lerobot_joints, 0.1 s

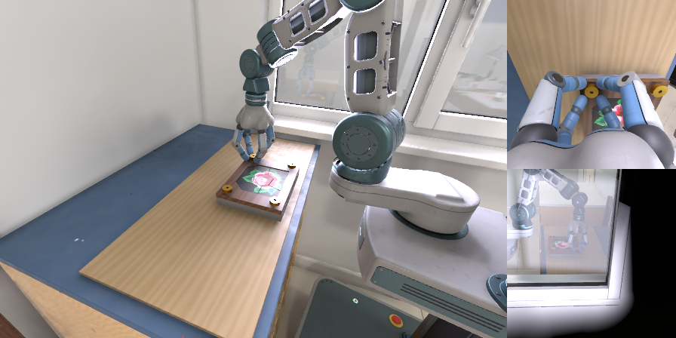R joints -16 28 6 123 0 51 -156, 522 -24 63, 0 0 -100, -80 59 0, 31, tips 0 -25 157, 25 0 157, 0 25 157, -25 0 157. Torso joints 528. Base. Camera 216 545 393, 40 -76 -51, -87 -49 4
{"j1.pos": -15.6, "j2.pos": 28.2, "j3.pos": 6.2, "j4.pos": 122.8, "j5.pos": 0.2, "j6.pos": 51.0, "j7.pos": -156.3, "grip.pos": 19, "thumb_x.pos": 0.0, "thumb_y.pos": -25.0, "thumb_z.pos": 156.8, "index_x.pos": 25.0, "index_y.pos": 0.0, "index_z.pos": 157.1, "middle_x.pos": 0.0, "middle_y.pos": 25.2, "middle_z.pos": 157.3, "ring_x.pos": -25.1, "ring_y.pos": 0.0, "ring_z.pos": 157.1, "t1.pos": 527.9, "forward.pos": 0.0, "left.pos": 0.0, "turn_left.pos": 0.0}

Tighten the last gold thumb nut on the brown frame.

{"j1.pos": -15.7, "j2.pos": 28.5, "j3.pos": 6.2, "j4.pos": 122.8, "j5.pos": 0.2, "j6.pos": 51.0, "j7.pos": -155.4, "grip.pos": 15, "thumb_x.pos": 0.0, "thumb_y.pos": -22.0, "thumb_z.pos": 156.8, "index_x.pos": 21.0, "index_y.pos": 0.0, "index_z.pos": 157.1, "middle_x.pos": 0.0, "middle_y.pos": 20.2, "middle_z.pos": 157.3, "ring_x.pos": -21.1, "ring_y.pos": 0.0, "ring_z.pos": 157.2, "t1.pos": 527.9, "forward.pos": 0.0, "left.pos": 0.0, "turn_left.pos": 0.0}
